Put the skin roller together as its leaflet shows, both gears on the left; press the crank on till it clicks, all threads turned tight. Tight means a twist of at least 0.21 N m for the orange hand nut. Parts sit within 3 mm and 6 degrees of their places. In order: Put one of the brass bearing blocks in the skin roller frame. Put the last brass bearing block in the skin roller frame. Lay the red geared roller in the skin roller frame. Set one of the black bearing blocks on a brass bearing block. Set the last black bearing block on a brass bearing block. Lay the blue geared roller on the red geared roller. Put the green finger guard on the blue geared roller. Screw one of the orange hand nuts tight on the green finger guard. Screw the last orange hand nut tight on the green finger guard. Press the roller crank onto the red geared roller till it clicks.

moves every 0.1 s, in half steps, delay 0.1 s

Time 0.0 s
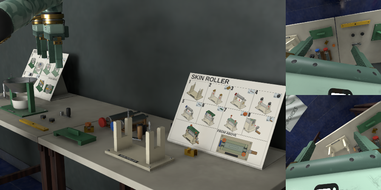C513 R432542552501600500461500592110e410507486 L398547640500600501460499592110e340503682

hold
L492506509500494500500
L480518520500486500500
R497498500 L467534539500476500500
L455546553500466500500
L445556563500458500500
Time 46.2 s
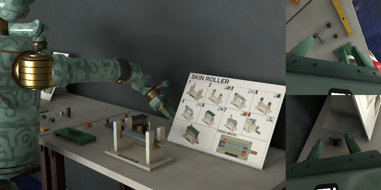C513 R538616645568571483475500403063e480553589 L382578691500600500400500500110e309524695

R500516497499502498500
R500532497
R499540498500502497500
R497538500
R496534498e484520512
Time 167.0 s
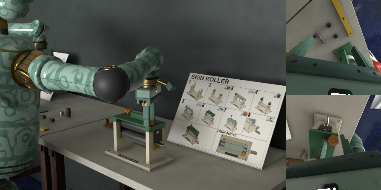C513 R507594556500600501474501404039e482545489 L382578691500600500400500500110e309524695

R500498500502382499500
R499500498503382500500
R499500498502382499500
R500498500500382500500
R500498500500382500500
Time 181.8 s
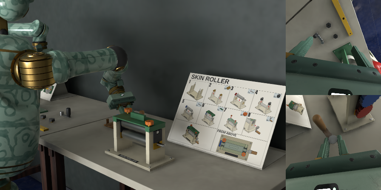C513 R491609623541569440417500444023e478541591 L382578691500600500400500500110e309524695

R555430424520508535500
R558442419521508537500
R561452416523506535500
R563460412524506534500
R565464411524508534500
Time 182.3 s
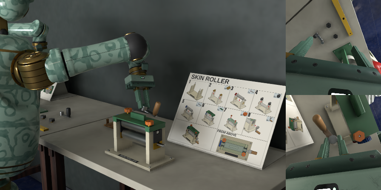C513 R505592603513588454416485447023e495529558 L382578691500600500400500500110e309524695

R565470411524508534500
R565476408524508534500
R565480408526508533500
R565484405525506531500
R560488402526506530500
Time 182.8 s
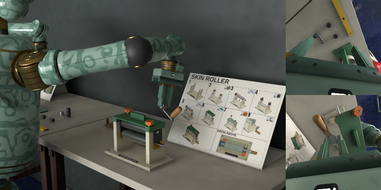C513 R522585579481596478420471447023e497530529 L382578691500600500400500500110e309524695

R552498401526506530500
R532516401528506532500
R508540407528506532500
R478570433528506532500
R454590465526506530500
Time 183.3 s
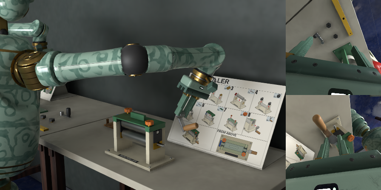C513 R532588553452588504427463443023e496535517 L382578691500600500400500500110e309524695

R455596487525506526500
R469586499523506523500
R481568502519506518500
R491546502511504511500
R496524501507502505500
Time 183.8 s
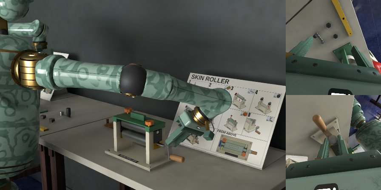C513 R524610549434571525433460438023e495549513 L382578691500600500400500500110e309524695

hold
hold
hold
R495498509498498501500
R488500517500496503500
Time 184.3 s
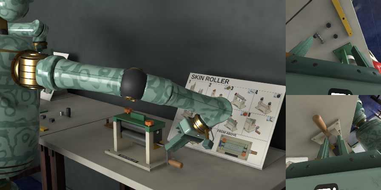C513 R523613549433569528433460437023e495551515 L382578691500600500400500500110e309524695

R486500518501496502500
R487498513
R487498510
R487498510
R492498506
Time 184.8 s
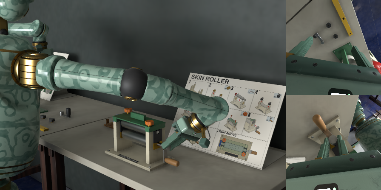C513 R520613553431568526435459435023e495551514 L382578691500600500400500500110e309524695

hold
hold
R494498505
R487498513
R486498514
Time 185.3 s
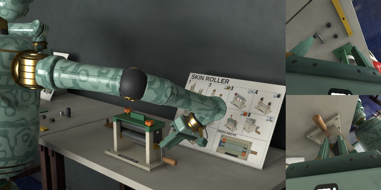C513 R519613554431568526435459436023e495551513 L382578691500600500400500500110e309524695

R487498513
R486498514
R481498518
hold
hold
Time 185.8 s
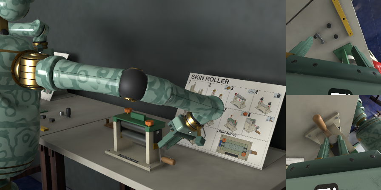C513 R518614555432569525435460436023e494550511 L382577690500600500400500500110e309524695

hold
R492498509
R498498501
R505498496
R508498491
hold
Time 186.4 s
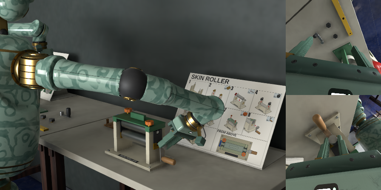C513 R518613555431568526435459435023e495551513 L381578691500600500400500500110e309524695

hold
R502498496
hold
R502498496
R500498500
R495498504
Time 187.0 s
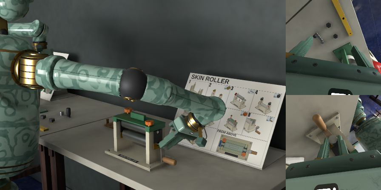C513 R519613555431568526435459435023e495551513 L382578691500600500400500500110e309524695

R495498504
R497498502500500500516
hold
R500498500
hold
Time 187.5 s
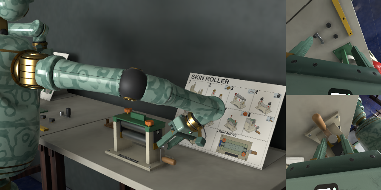C513 R518613555431568526435459436039e495551513 L382578691500600500400500500110e309524695

hold
hold
R502498499
R513486494
R529470488
R544454478
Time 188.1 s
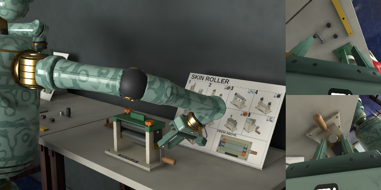C513 R520612555431568526435459436039e495551514 L382578691500600500400500500110e309524695

R549444472500498500531
R528448458
R502456445
R490468445
R488478459
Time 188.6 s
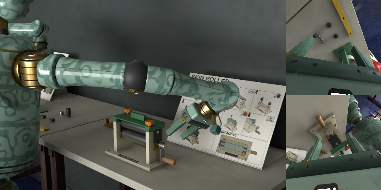C513 R527600546431568526435460435070e496546517 L382578691500600500400500500110e309524695

R492490481
hold
hold
hold
hold
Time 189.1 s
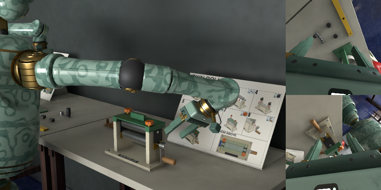C513 R526597540431568526436459435070e495544512 L382578691500600500400500500110e309524695

hold
hold
hold
hold
hold
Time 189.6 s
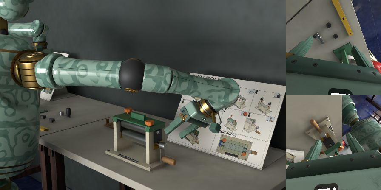C513 R526597540431568526436459435070e495544512 L382578691500600500400500500110e309524695

done
